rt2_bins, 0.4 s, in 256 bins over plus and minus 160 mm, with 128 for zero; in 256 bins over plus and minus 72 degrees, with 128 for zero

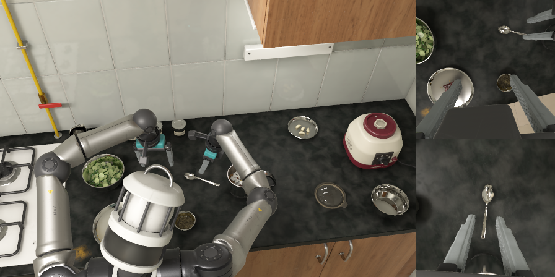R 517 -216 101, 11 25 -96, 91 -41 0, 34. L 439 -59 251, 11 -7 -99, -15 -99 5, 80. Camera -421 -118 1378, 64 -8 -77, -12 -99 0

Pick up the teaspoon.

0 128 127 90 127 129 127 173 106 122 93 120 112 109 0
